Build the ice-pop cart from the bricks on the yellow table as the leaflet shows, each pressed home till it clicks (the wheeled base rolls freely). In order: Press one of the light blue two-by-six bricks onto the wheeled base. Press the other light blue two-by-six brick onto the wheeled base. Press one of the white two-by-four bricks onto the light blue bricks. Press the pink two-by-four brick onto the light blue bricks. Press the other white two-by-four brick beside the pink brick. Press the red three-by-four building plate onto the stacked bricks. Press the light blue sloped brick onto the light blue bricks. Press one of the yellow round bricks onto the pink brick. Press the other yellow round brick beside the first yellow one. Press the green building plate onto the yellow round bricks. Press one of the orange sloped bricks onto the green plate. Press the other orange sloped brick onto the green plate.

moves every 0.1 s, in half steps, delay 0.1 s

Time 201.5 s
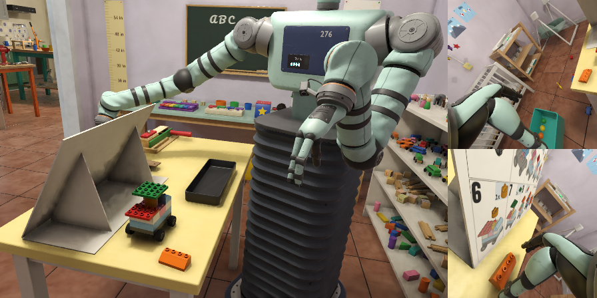C520 R393599493500600500475500403081t512492604i518585606m503587606e462535539 L536548370500600500561500580080t513510603i518411604m503410605e586557423

Re516530470
Re513528466
Re510524468
hold
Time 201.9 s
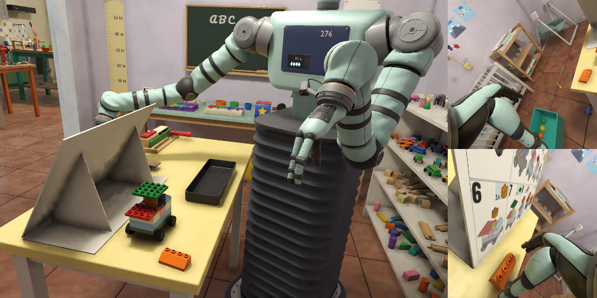C520 R393599493500600500475500403081t512492604i518585606m503587606e466541532 L537548370500600500561500580080t513510603i518411604m503410605e586557423

hold
hold
R503504499t500502501i499500500m500499500
R503512499m500498500
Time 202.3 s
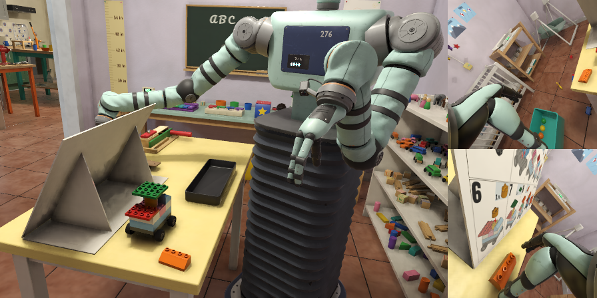C520 R393600493500600500475500403081t512492604i518585606m503587606e466541531 L536548370500600500561500580080t513510603i518411604m503410605e586557423

R503522499
R501528496
R503526499i501500500
R503522499
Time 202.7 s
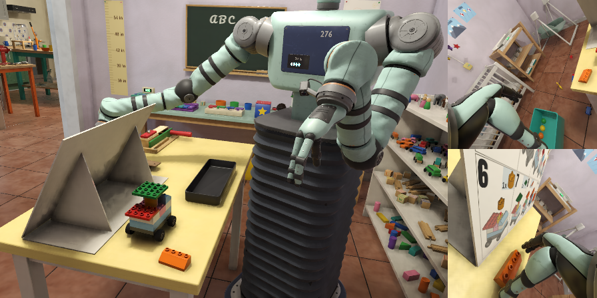C520 R393606492500600500475500403079t512494605i517585606m503585606e465541528 L536548370500600500561500580080t513510603i518411604m503410605e586557423

R502516501
R504510501
Rt500499500
hold
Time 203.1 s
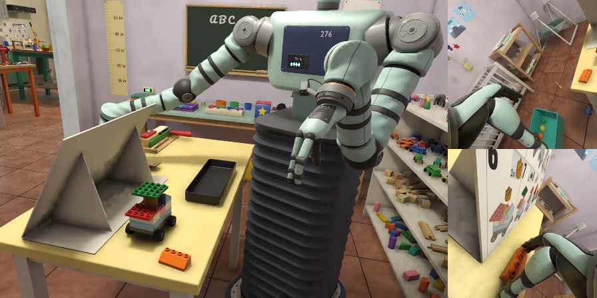C520 R393610492500600500475500403079t512494605i518585606m503585606e464540526 L536548370500600500561500580080t513510603i518411604m503410605e586557423

hold
R502496501501500498500t500505500i500497500m500496500
hold
Rm500496500
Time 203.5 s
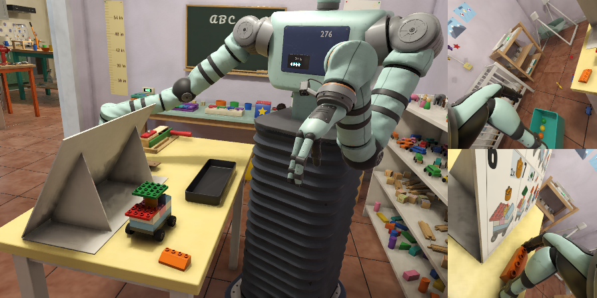C520 R393610492501600500475500403073t513497605i518582606m503582606e463540525 L536548370500600500561500580080t513510603i518411604m503410605e586557423

Rt500504500i500497500m500496500
Rt500504500i500497500m500496500
Rt500505500i500497500m500496500
Rt500504500i500497500m500495500
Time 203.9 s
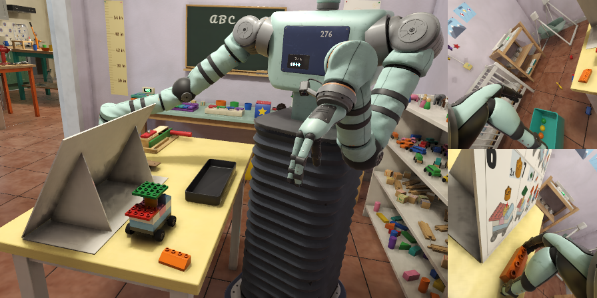C520 R393610492501600500475500403065t513501605i518579606m503578606e463540525 L537548370500600500561500580080t513510603i518411604m503410605e586557423

Rt500504500i500497500m500495500
Rt500499500m500500499
Ri500497500m500501500
hold
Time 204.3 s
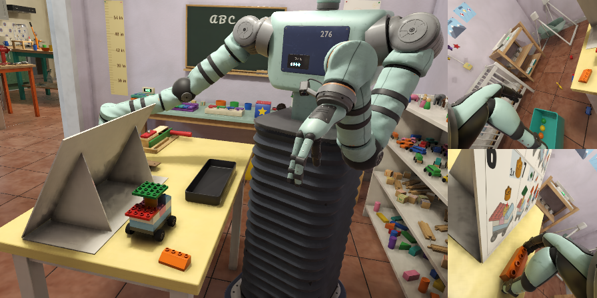C520 R393610492501600500475501403063t513502605i518576606m503577605e463540525 L536548370500600500561500580080t513510603i518411604m503410605e586557423

Ri500502500
Rt500512500i500496500m500496499
Rt501523499i499488500m500492499
Rt502531496i499481499m500489499
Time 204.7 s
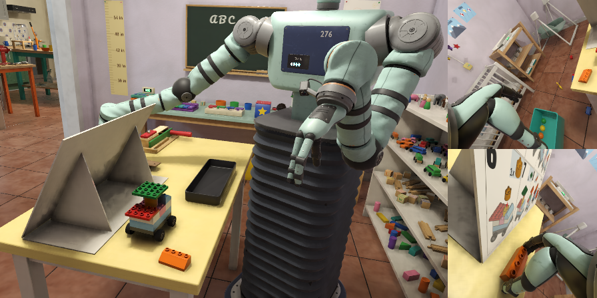C520 R393610492501600500475501403059t513504605i518576606m503576605e463540525 L536548370500600500561500580080t513510603i518411604m503410605e586557423

hold
Ri500480499m501488499
hold
R503482499t501529495i500480498
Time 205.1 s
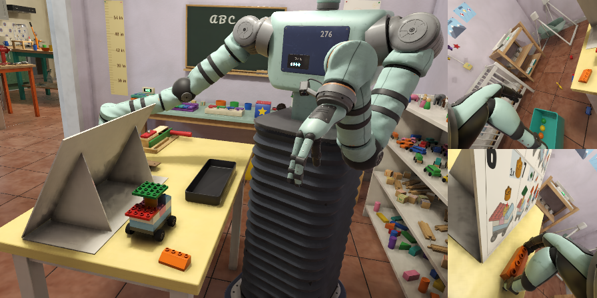C520 R393610492501600500475500403058t513505605i518575606m504576605e463540525 L536548370500600500561500580080t513510603i518411604m503410605e586557423

R503456499
R505430498
R505406493
R509394478
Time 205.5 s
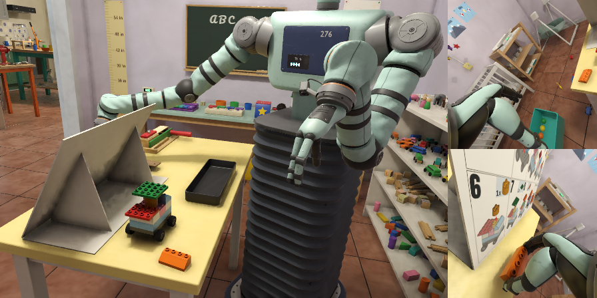C520 R393596491500600501475501403058t512505605i518575605m504575605e466541533 L536548370500600500561500580080t513510603i518411604m503410605e586557423

R513394456500500500500
R517410432
R522432408e489498468
R528442397
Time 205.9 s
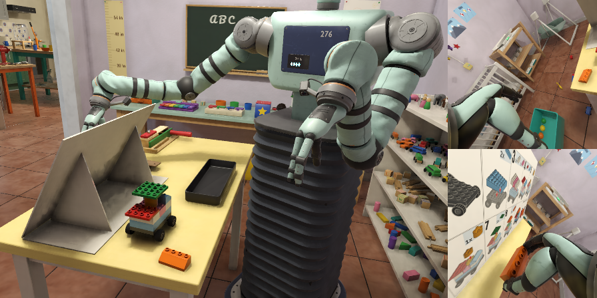C520 R397577477500600501475501403058t512505605i518575605m504575605e464540532 L537548370501600500561500580080t513510603i518411604m503410605e586557423

R532440399
R536432407
R538426412
R539420414498506499500
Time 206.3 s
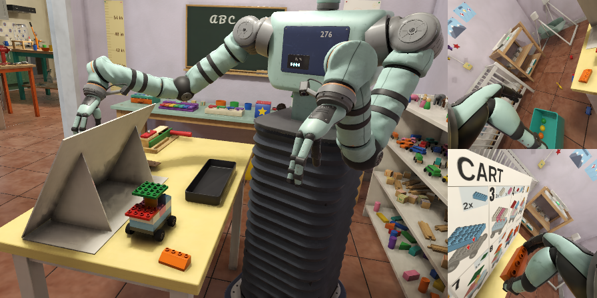C520 R404563455500600501475501403058t512505605i518575605m504575605e461537523 L536548370500600500561500580080t513510603i518411604m503410605e586557424

R538418418498518499500e485484454
R539418421498530499500t503530496i499481499m499488499e488486448
R540418423500538500500e487482444
R544424425498544499500
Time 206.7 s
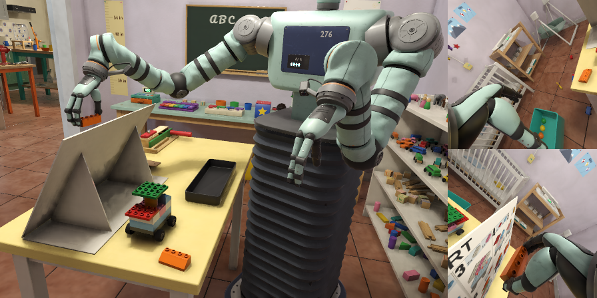C520 R412546437500600501455501411058t513505605i518575605m503575605e457534513 L537548370501600500561500580080t513510603i518411604m503410605e586557424

R549430427497546501500
R558442432498544499500
R573460438498544499500
R583482450500544500500e529510430
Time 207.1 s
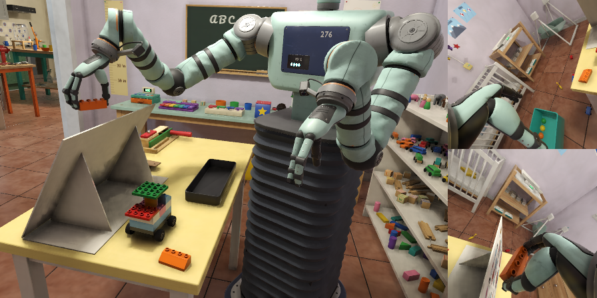C520 R425534422500600500427500431058t514504605i518575606m503575605e458530498 L536548370500600500561500580080t513510603i518411604m503410605e586557424

R591506464500546500500
R592528477500546500500
R590548489500544500500
R581564495501546498500t501530495m501489499
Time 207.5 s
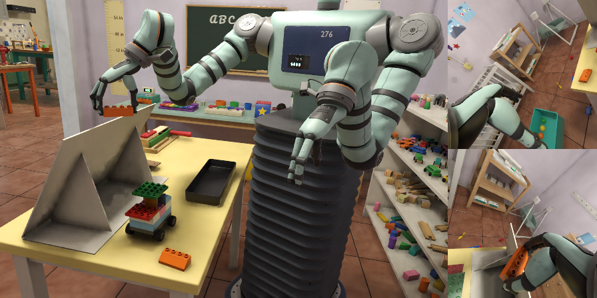C520 R444540416500600500408500460058t514504605i518575606m503575605e470539486 L537548369500600500561500580080t513510603i518411604m503410605e586557424

R570580497501552498500
R556592498503554499500
R543600499503554499500e564532488
R530596501500550500500e545520494
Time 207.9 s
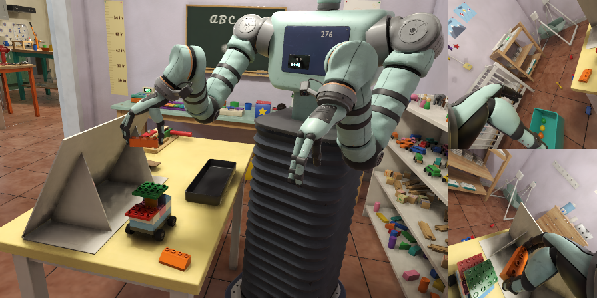C520 R456560415501600500400501500058t514505605i518575606m503575605e488549482 L537548369500600500561500580080t513510603i518411604m503410605e586557424

R516586502500542500500e530512494
R507570503500532500500t500529495e517504494
R504552501500522500500e508502497
R504530501500512500500e501500498
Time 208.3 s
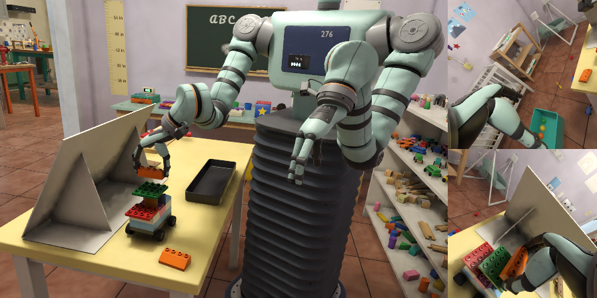C520 R458576415500600500403500525058t513505605i518575606m503575605e493551481 L537548369500600500561500580080t513510603i518411604m503410605e586557424

R501512503
R501500503
hold
hold
hold
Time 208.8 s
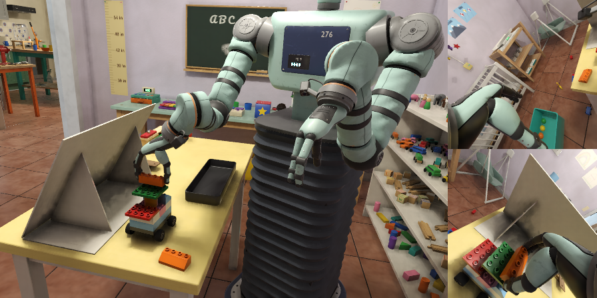C520 R459578415501600500404500527058t513505605i518575606m503575606e493551481 L537548369500600500561500580080t513510603i518411604m503410605e586557424

hold
hold
R501498503
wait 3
R499502502498502499500
R499508504
R500506504
R501502503
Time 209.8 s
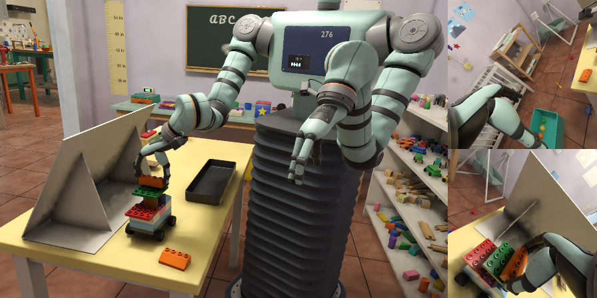C520 R458580416501600500404501528058t513505605i518575606m503575606e492552482 L537548369500600500561500580080t513510603i518411604m503410605e586557424

R502500501
R502500501
R502502501
R501504503
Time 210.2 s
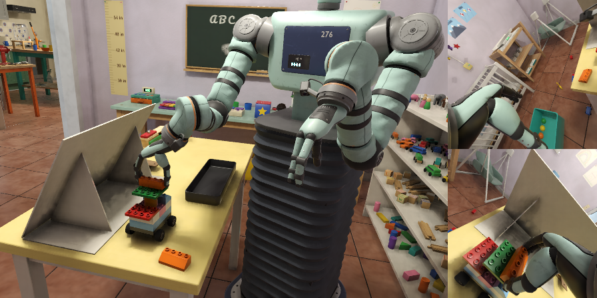C520 R458580416501600500404501528058t512505604i518575606m503575605e492551482 L537548369500600500561500580080t513510603i518411604m503410605e586557424

R501504503501500498500
hold
hold
R502508501t503537492i500476497m500486497
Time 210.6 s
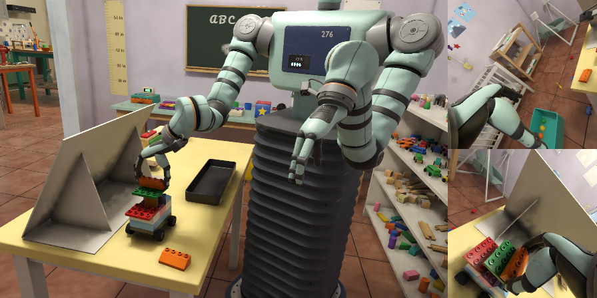C520 R458580416501600500404501528058t512505604i518575606m503575605e492551482 L537548369500600500561500580080t513510603i518411604m503410605e586557423

R502514501t503538492i499475497
R501518503
R501522503t503539491i499475497m500486498
R501524503
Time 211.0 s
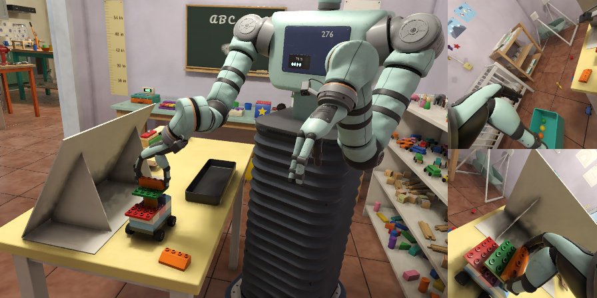C520 R458581416501600500404501528057t512505604i517574605m503575604e491551482 L537548370500600500561500580080t513510603i518411604m503410605e586557423

R501522503
hold
hold
hold
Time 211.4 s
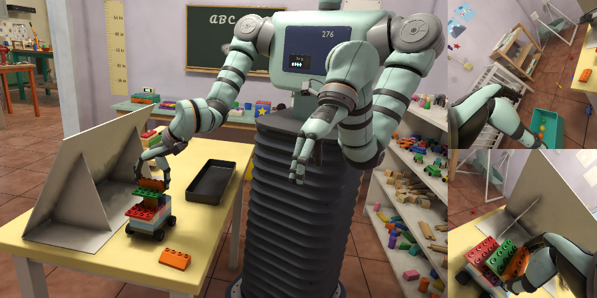C520 R458582415501600500404501528057t512505604i518574605m503575604e491551482 L537548370500600500561500580080t513510603i518411604m503410605e586557423

R501508503t501521498i500487500m500493500
R501498503t500501500i500500501m500499500
R501498503t500499500i500501500m500501500
Rt500499500i500501500m500501500
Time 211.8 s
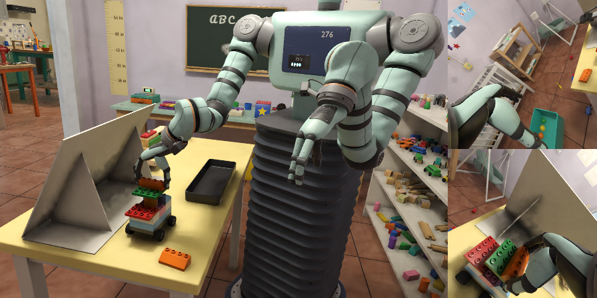C520 R458582415502600500404502528061t512503604i518576606m503576604e492552482 L537548369500600500561500580080t513510603i518411604m503410605e586557423

Rt500499500i500502500m500502500
R503492503t500498500i500503500m500503500
R501470503500498500500t501491499i500509499m500509500
R502448507500492500500t501491500e501498498
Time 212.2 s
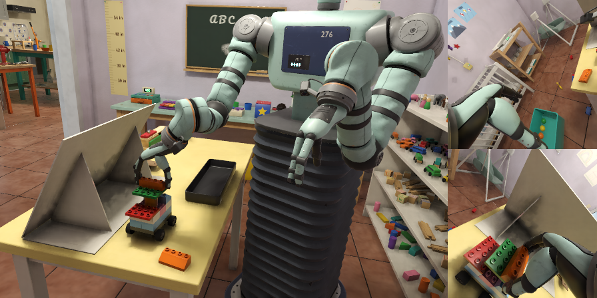C520 R458579416502600500404502527068t512500604i518580606m503580605e493552482 L537548369500600500561500580080t513510603i518411604m503410605e586557424

R505444532500472500500t501494500i500505500m500505501e489512534
R508448557499450502500t500499500i500499500m500500501e472522575
R510462568499438502500t500502500i500498500e447514600
R508476569500432500500
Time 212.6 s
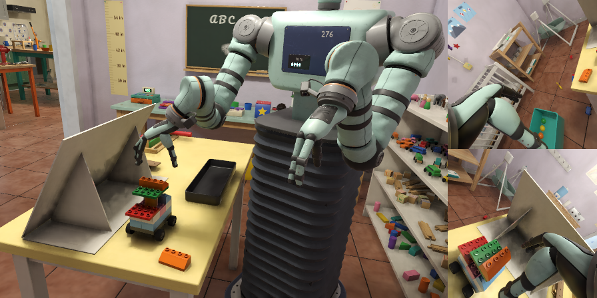C520 R460569426500600499400500494077t513494604i518583605m503584605e487555496 L537548369500600500561500580080t513510603i518411604m503410605e586557424

R507486567503428499500
R509492561503428499500
R511494560501426498500
R511492562501426498500
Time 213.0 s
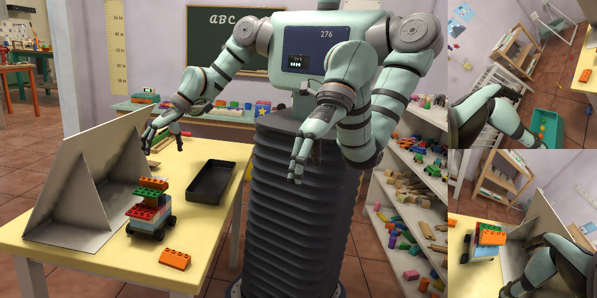C520 R461567440500600500418500443076t513495604i518584605m503584606e470547523 L536548369500600500561500580080t513510603i518411604m503410605e586557423

R510492564501428498500e456426620
R511494566499432497500e470420617
R510494568499440497500e485422606
R510492564498450499500
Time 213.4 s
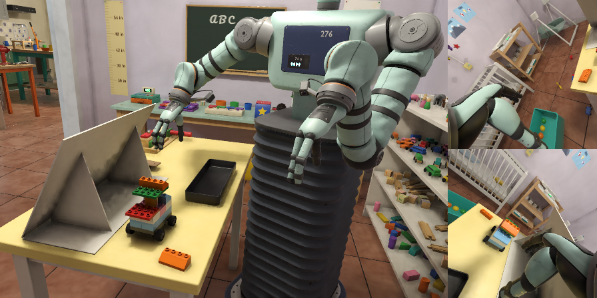C520 R463566454500600500457500410076t513495604i518584605m503584606e464531548 L537548370500600500561500580080t513510603i518411604m503410605e586557423

R509492550498466499500
R505496536500482500500
R504496519
hold
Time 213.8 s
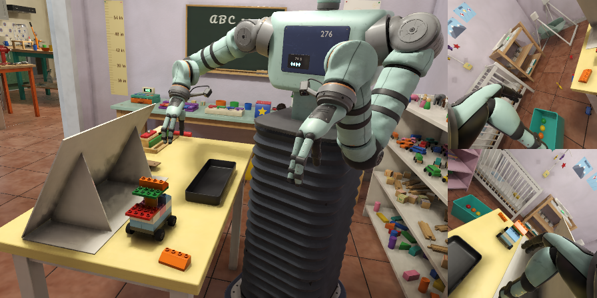C520 R464565462500600500472500404076t513495604i518584605m503584606e464522558 L537548370500600500561500580080t513510603i518411604m503410605e586557423

hold
hold
hold
R504504501e496498500 L502502501e509506488
R504518501501500498500e485494499 L502516501e528520466
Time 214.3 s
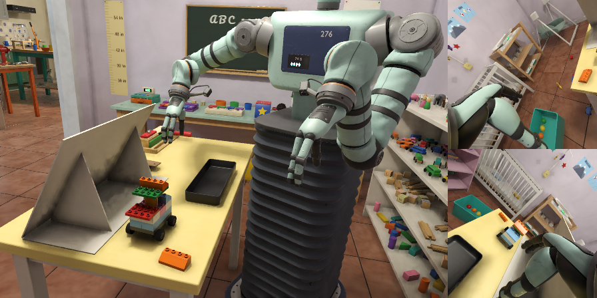C520 R464566462500600500472500404076t513495604i518584605m503584606e464522558 L536548370500600500561500579080t513510603i518411604m503410605e587557422

R503532499e478498496 L505534498e541536449
R501544498e479508494 L503548497e547544445
R501550498e482516495 L501552498502500501500e551540440
R502544501e485518494 L502546501e543534444
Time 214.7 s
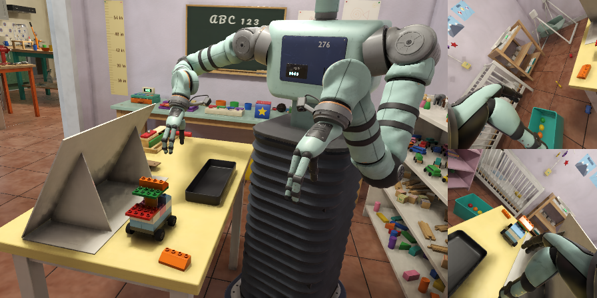C520 R464576462501600500472501404076t513495604i518584605m503584606e460524557 L536559369501600500560499580080t513510603i518411604m503410605e598566411

R503536503e485516494 L504536501e533532448
R504530501e483512494 L504530501e512536464
R502518501e481502493 L504516501e487540484
R502502501499500502500e487492495 Le484522496
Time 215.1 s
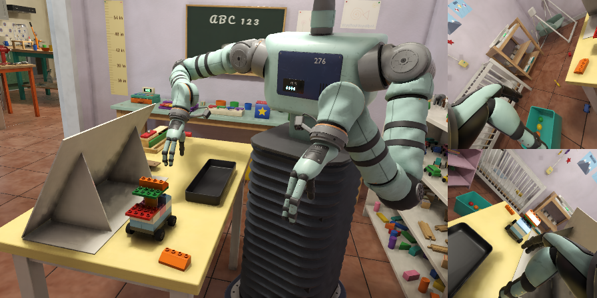C520 R465583462501600500472500404076t513495604i518584605m503584606e456526556 L537566370501600500561499580080t513510603i518411604m503410605e601574403

L502494501
hold
hold
hold
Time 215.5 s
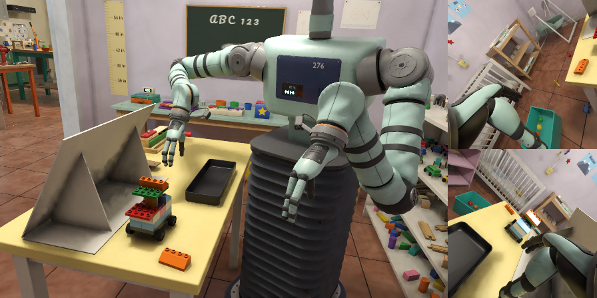C520 R465583462500600500472500404076t513495604i518584605m503584606e456525556 L537566370500600500560500580080t513510603i518411604m503410605e599574403

L481512504498508499500
L458526510498516499500t500493502i500505501m500503500
L439536515499530502500t500498501i500502501m500502500
L425542518501544503500t500492502i500505501m500504500
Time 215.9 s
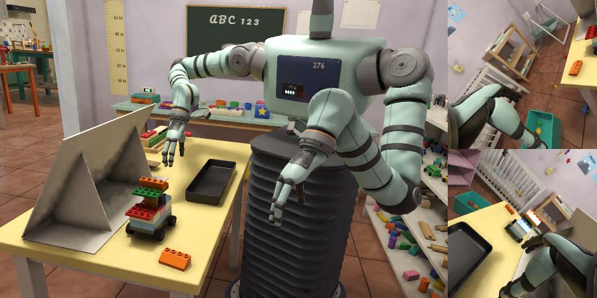C520 R464583462500600500472500404076t513495604i518584605m503584606e456525556 L528571372501600499570500571080t513507604i518414605m503412605e600573400

L420544519502554501500t500501500i500499500m500501500
L420544519501560503500
L425542518500564504500
L426540519501564503500
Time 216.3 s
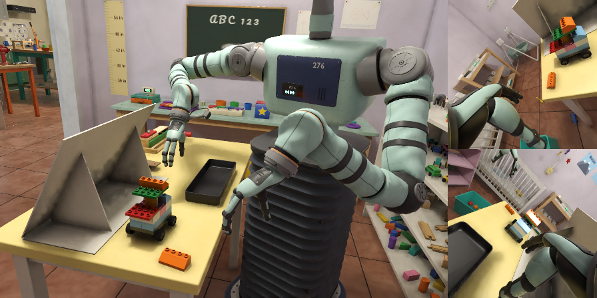C520 R464583462500600500472500404076t513495604i518584605m503584606e456525556 L510581376501600500594499534080t513507604i518413605m503413605e597568395

L425540518501564503500
L425542518501562503500
L425542518500558504500
L424540520500554504500
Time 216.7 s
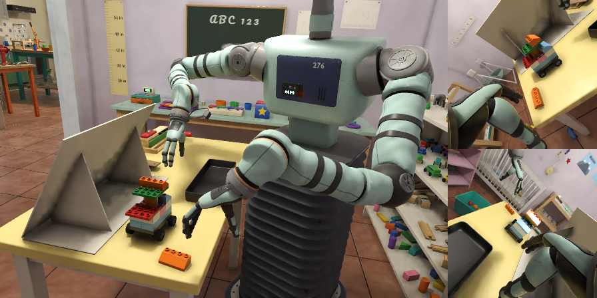C520 R464583462500600500472500404076t513495604i518584605m503584606e456525556 L493591379501600500599499488080t513508604i518413605m503413605e584562392

L431536519501542503500e424456503
L441530514499528502500e431458508
L458522510499516502500
L471514508499508502500
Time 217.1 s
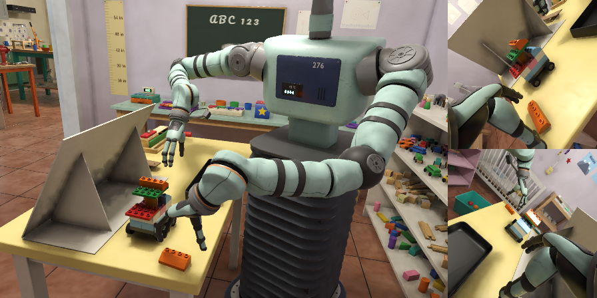C520 R464583462500600500472500404076t513495604i518584605m503584606e456525556 L479599382501600500594499465080t513508604i518413605m503413605e569554394

L485504505499504502500
hold
hold
L504498501
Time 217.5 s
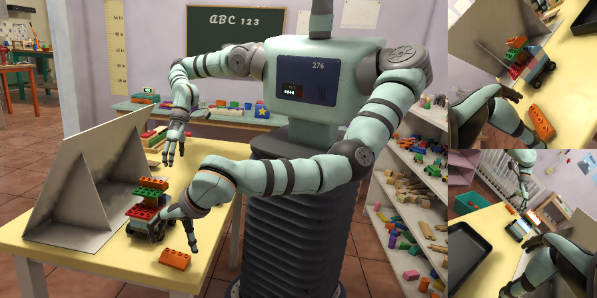C520 R465583462500600500472500404076t513495604i518584605m503584606e456525556 L477600383500600500593500463080t513508604i518413605m503413605e567552395

Lt500499500i500502500m500501500
L502504501t500496501i500503501m500502500
L502512501t500499500i500501500m500501500
L503520503499500502500t500495502i500503501m500502501
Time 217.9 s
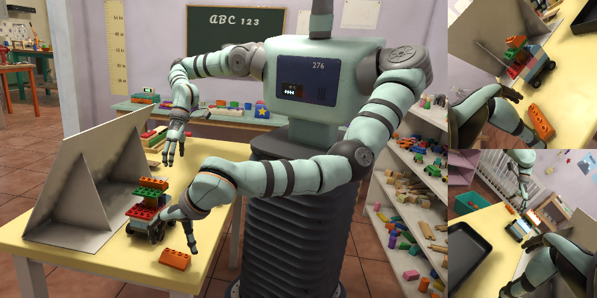C520 R464583462500600500472500404076t513495604i518584605m503584606e456525556 L477602383500600500593500463078t513506605i518415606m503415605e566552395

L503526503t500501500i500500499m500501500
L504526501m500500499
L502522501m500499500
L502516501500498500500m500499500
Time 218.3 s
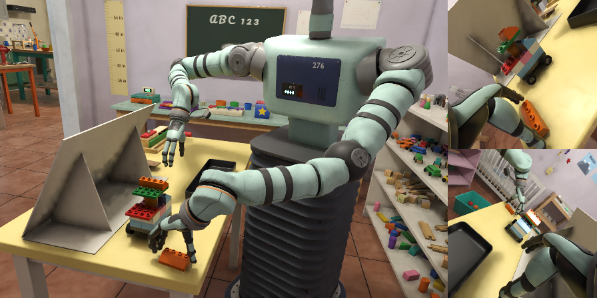C520 R465583462500600500472500404076t513495604i518584605m503584606e456525556 L477608383500600500593500463077t513506605i518418606m503415605e565553397

L504508501
L504502501
hold
hold
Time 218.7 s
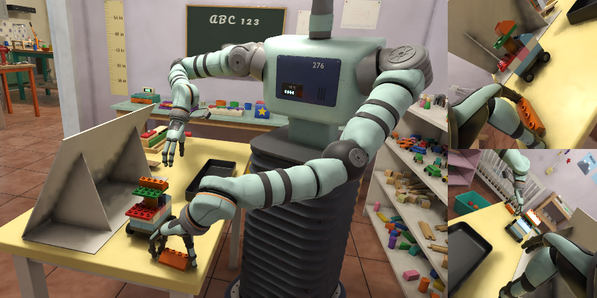C520 R464583462500600500472500404076t513495604i518584605m503584606e456525556 L477610383500600500593500464077t513507604i518418606m503415605e565553398

hold
hold
L504494501
L506492502
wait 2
L503498499t500498500i500496499m500501500
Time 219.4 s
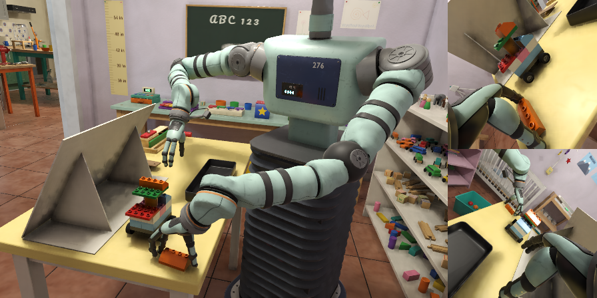C520 R465583462500600500472500404076t513495604i518584605m503584606e456525556 L477609383500600500593500464078t513507604i518418606m503415605e566554398

L503500499t500495500i500499499m500505500
Lt500495500
L502496501t500496500i500501499m500505500
Lt500496500i500503500m500505500
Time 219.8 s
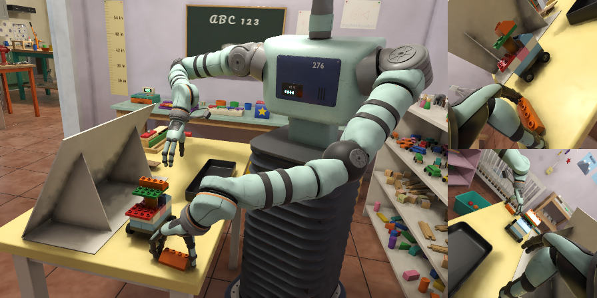C520 R464583462500600500472500404076t513495604i518584605m503584606e456525556 L477610383500600500593500464071t513502605i518418606m503419605e565554398

Lt500495500i500504500m500505500
Li500505500m500505500
Lt500496500m500505500
Lt500501500i500504500m500501500
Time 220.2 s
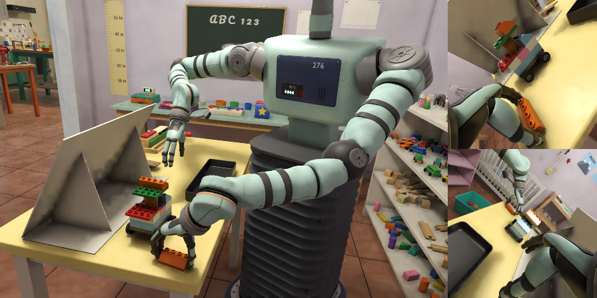C520 R464583462500600500472500404076t513495604i518584605m503584606e456525556 L477609383500600500593500464062t513498605i518422606m504423605e565554398

L504494501i500504500m500499500
L504476501i500504500m500499500
L502452501t500498500i500499500m500501500
L501422503t500487500i500505500m500505499
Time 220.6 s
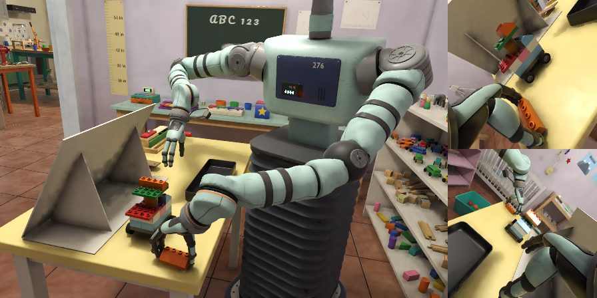C520 R464583462500600500472500404076t513495604i518584605m503584606e456525556 L477606383500600500593500464063t513500605i518425605m503423605e567554396

L497400507500498500500t501475499i500513500m500508499
L489388517500496500500t502469497i500519499m500510499
L480386531502494501500m500510499e485456473
L467398547502494501500t502471496i499520498m500512499e471448480
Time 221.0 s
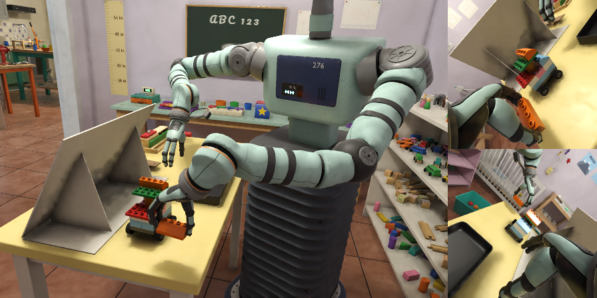C520 R465583462500600500472500404076t513495604i518584605m503584606e456525556 L475584386499600499594501466058t513496605i518425605m503425605e566548391

L455414562500494500500
L446434574500494500500
L444458579502494501500
L452486570
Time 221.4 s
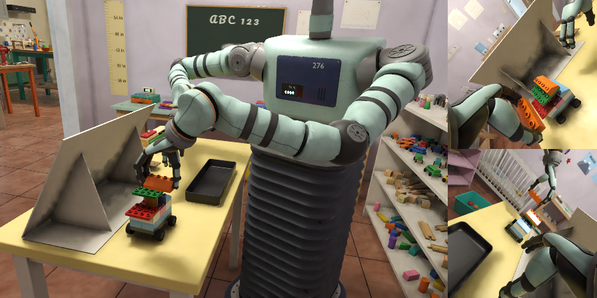C520 R464583462500600500472500404076t513495604i518584605m503584606e456525556 L464568400500600499596500471058t513496605i517426605m503425605e556539395

L464510550500498500500
L481524527
L496526509e496502509
L504516501e503502499
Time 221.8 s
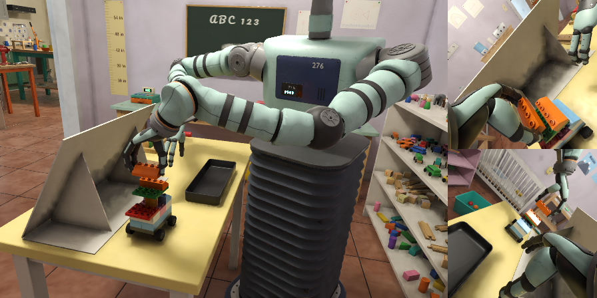C520 R464583462500600500472500404076t513495604i518584605m503584606e456525556 L457571409500600500596500472058t513496605i517426605m503425605e551537401

Lt500470495
hold
hold
L501496498497502501500
